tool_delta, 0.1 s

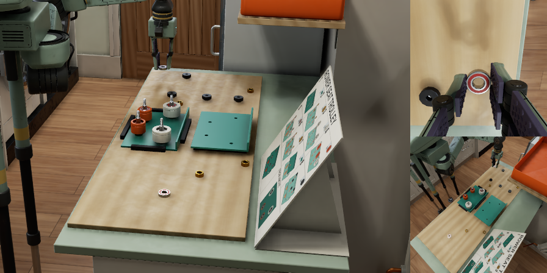R -121 720 2120, 0 100 1, -99 0 11, 25. Base. Camera 796, 1 42 91, 100 -2 0

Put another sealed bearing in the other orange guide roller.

R553499490500501500492 B500500500
